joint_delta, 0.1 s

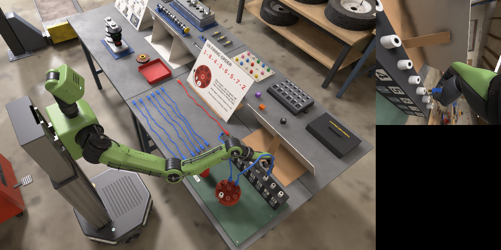R joints 55 37 60 -63 -32, 663 -611 991, 3 -72 -69, 99 -4 10, 1, tips 16 36 123, 16 61 125, 7 45 63, -10 43 56. Torso joints 601. Base. Camera 57 -858 2113, 33 48 -81, 83 -56 0

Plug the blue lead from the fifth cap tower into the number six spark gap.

R493501503503504499t505535481i507462478r500500500 B500500500
